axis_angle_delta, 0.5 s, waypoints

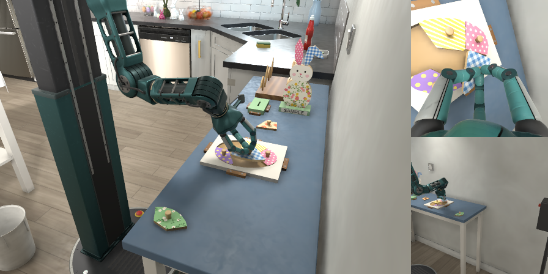R 526 46 70, 56 21 -80, 60 -77 22, 2, tips 0 -7 148, 10 6 151, -9 5 150. Base. Camera 723 -670 536, -37 78 -51, 90 43 1

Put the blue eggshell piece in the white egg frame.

position: 0.4 0.6 -1.2; rotation: -0.02 0.08 1.00 4.4; gripper: 1.0; thumb: 0.0 0.9 -0.5; index: -2.7 -1.3 -2.2; middle: 2.4 -1.1 -1.7
base: 0.0 0.0 0.0
